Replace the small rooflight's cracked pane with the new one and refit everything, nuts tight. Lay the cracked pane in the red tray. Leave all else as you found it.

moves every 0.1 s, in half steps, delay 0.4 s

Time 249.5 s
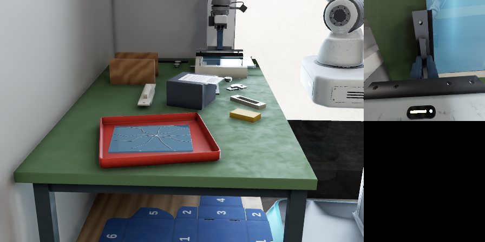C520 R537585684500600500495500400010e589459647

R500512500500500500497
R500500500
hold
hold
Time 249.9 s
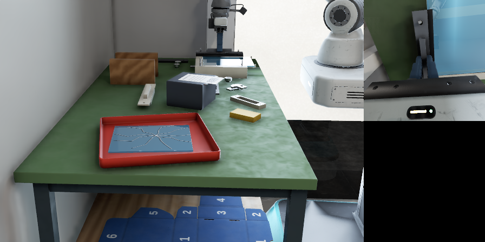C520 R537587684500600500495500400010e587460647

hold
hold
hold
R500500500500500500520
hold
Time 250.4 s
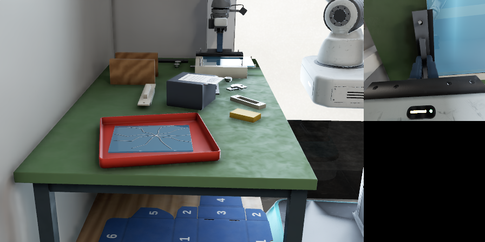C520 R537587684500600500495500400010e587460648

hold
hold
hold
hold
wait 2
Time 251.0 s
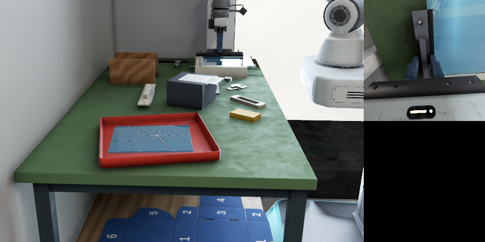C520 R537588684500600500495500400025e587460648

R502490500
R498480500
R487470504
R468466510500500500521
R435472520
R409486528
R390498532
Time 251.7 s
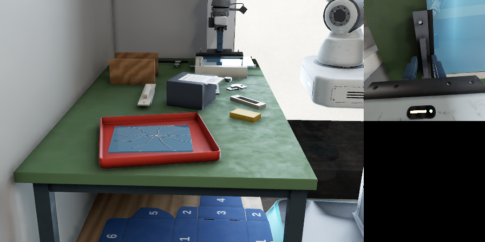C520 R537586684500600500495500400030e588459647

R383504535
R383516535
R386530533
R394540531
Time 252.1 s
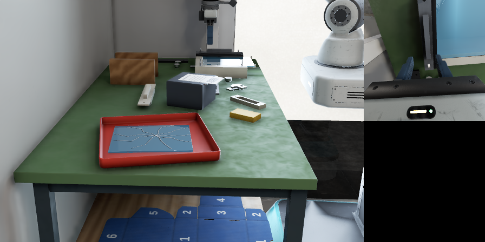C520 R528580687500600500495500400047e584462648

R405544529
R429538521
R455526514
R480510506
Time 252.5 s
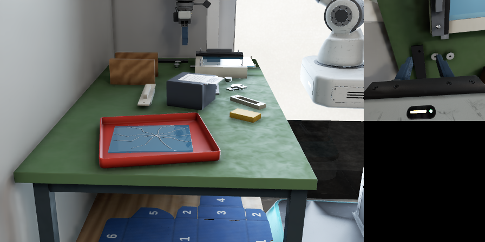C520 R500583695501600500496500400051e568477654

hold
R500500500
hold
hold
